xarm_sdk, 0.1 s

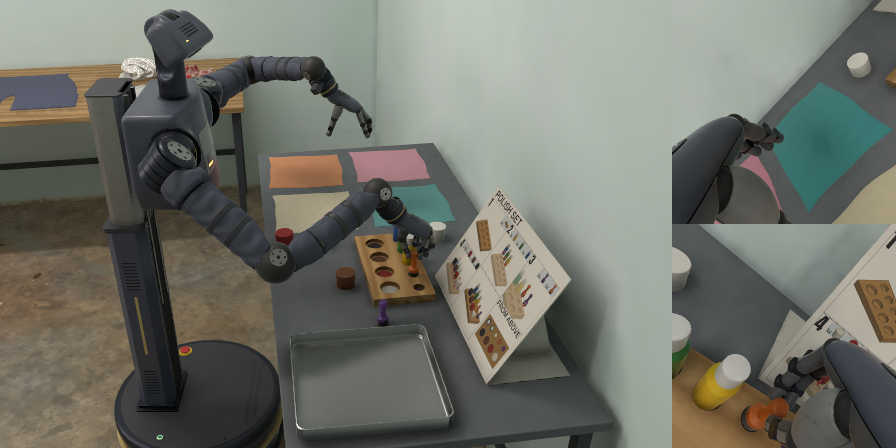R 657 -134 90, 0 0 -100, 99 14 0, 12, tips 15 32 124, 24 59 125, 6 59 125, -10 43 56, -22 42 51. L 489 310 242, 0 0 -100, -100 8 0, 96, tips 15 12 123, 21 -106 124, 4 -106 125, -13 -107 122, -28 -104 102. Base. Camera 473 -1658 1070, -1 86 -50, 100 1 -1
right.set_servo_cartesian([657.2, -133.9, 89.6, 179.8, 0.0, 98.0])
right.set_gripper_position(105)
right.move_thumb(15.3, 31.9, 124.1)
right.move_index(24.0, 58.8, 125.5)
right.move_middle(6.3, 58.6, 124.9)
right.move_ring(-9.9, 43.3, 55.5)
right.move_little(-21.9, 42.2, 50.9)
left.set_servo_cartesian([488.7, 310.1, 242.1, 179.9, 0.1, -94.8])
left.set_gripper_position(850)
left.move_thumb(15.0, 12.0, 123.1)
left.move_index(21.1, -105.7, 124.2)
left.move_middle(4.0, -106.2, 125.3)
left.move_ring(-12.6, -106.9, 121.5)
left.move_little(-28.1, -104.4, 102.2)
base.move(0.0, 0.0, 0.0)

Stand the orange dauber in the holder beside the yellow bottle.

right.set_servo_cartesian([657.4, -133.8, 83.5, 179.8, 0.0, 98.0])
right.set_gripper_position(0)
right.move_thumb(17.0, 45.2, 119.9)
right.move_index(22.1, 51.4, 122.4)
right.move_middle(6.0, 52.1, 122.1)
right.move_ring(-10.0, 43.6, 55.3)
right.move_little(-21.5, 42.2, 50.9)
left.set_servo_cartesian([488.7, 310.2, 242.0, 179.9, 0.1, -94.8])
base.move(-0.1, 0.0, 0.0)
